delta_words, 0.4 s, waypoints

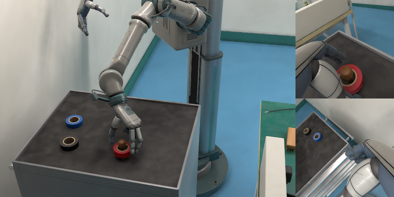R -238 627 1549, 62 57 -54, -78 52 -35, 93, tips 15 -10 122, 21 103 119, 4 105 123, -13 105 119, -28 101 98. L -106 830 994, -21 93 -31, -82 0 58, 78, tips 15 -1 122, 24 -94 122, 6 -94 123, -8 -30 75, -18 -31 67. Camera 873, -2 55 84, 100 3 0

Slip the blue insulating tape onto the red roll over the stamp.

R away 1 L left 35 up 51 away 35 cw 7 open 1t500500500i500500500m500500500r500499502l500498504
